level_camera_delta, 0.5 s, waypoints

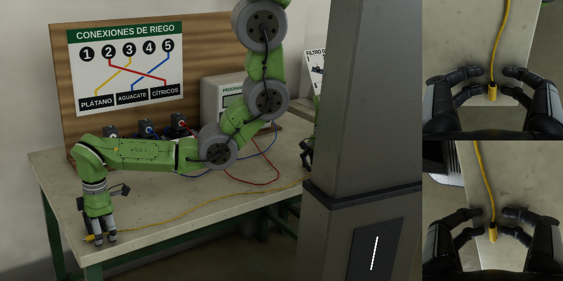R 374 707 1330, 0 100 0, -50 0 87, 28, tips 18 -22 130, 18 22 130, -18 21 130, -18 -22 130. L -286 707 955, 0 100 0, 50 0 -87, 28, tips 18 22 130, 18 -22 130, -18 -22 130, -18 22 130. Base. Camera 704, 0 40 92, 100 -1 0

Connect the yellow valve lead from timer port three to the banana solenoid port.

R500502500500499500488t500509501i500492501m500492501r500508501 L501502500500500500488t500492500i500508500m500508500r500492500 B500500500
